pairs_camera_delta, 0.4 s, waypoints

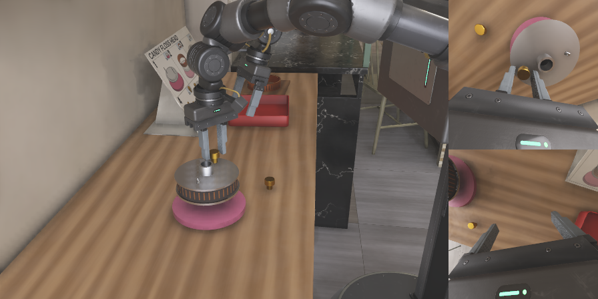R 51 -125 1159, -28 90 33, -32 -41 85, 110. L -24 3 959, 5 89 46, -83 29 -48, 33. Base. Camera 562, -5 -89 -45

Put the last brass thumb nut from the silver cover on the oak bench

R: position x=+0 y=+0 z=+0 | L: position x=+0 y=+0 z=+0 rotation rx=+2.6 ry=+50.5 rz=+25.6 | base forward=+0 left=+0 turn_left=+0.0
